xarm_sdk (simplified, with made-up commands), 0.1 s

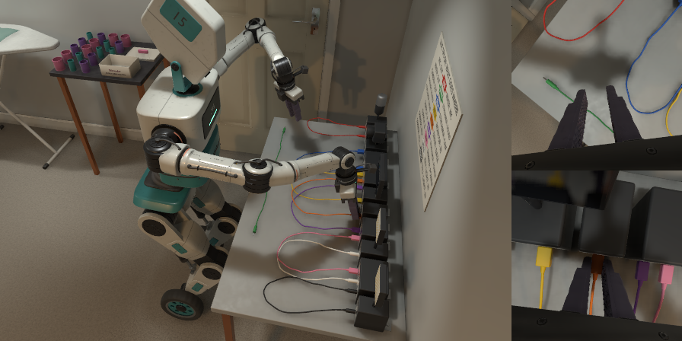R 677 -103 49, 29 -1 -96, -2 -100 1, 16. L 408 287 171, 21 21 -95, 71 -71 0, 29. Base. Camera 539 -1125 1159, -16 72 -68, 98 19 -2
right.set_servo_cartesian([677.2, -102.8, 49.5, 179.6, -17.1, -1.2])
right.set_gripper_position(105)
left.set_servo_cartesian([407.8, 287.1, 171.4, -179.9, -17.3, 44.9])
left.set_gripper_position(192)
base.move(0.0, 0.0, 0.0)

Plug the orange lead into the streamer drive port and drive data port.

right.set_servo_cartesian([676.2, -103.1, 49.5, 179.5, -17.0, -1.1])
right.set_gripper_position(205)
left.set_servo_cartesian([407.6, 287.0, 171.5, -179.9, -17.3, 44.9])
base.move(0.1, 0.0, 0.0)
